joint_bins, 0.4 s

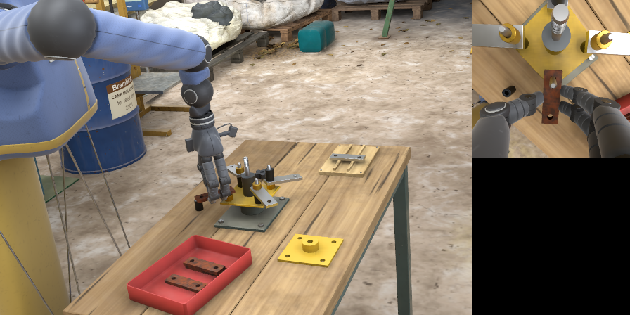R joints 107 49 -122 127 -68 -3 -135, 596 -266 93, 2 1 -100, 49 -87 0, 24, tips 0 -23 176, 15 23 178, -15 23 178. Torso joints 730. Base. Camera 975 -1810 816, -18 91 -37, 98 15 -12

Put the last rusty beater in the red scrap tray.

145 128 134 131 116 149 132 16 128 128 128 128 128 128 128 128 128 128 128 128 128
